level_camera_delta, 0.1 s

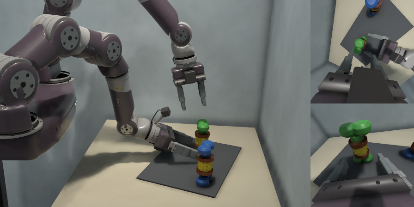R 122 545 1124, 92 39 8, 8 1 -100, 88. L 125 398 1130, 21 98 -3, -97 21 -9, 54. Base. Camera 587, 0 33 94, 100 -1 0

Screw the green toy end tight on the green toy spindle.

R465481498500500500500 L472488502495482487500 B500500500
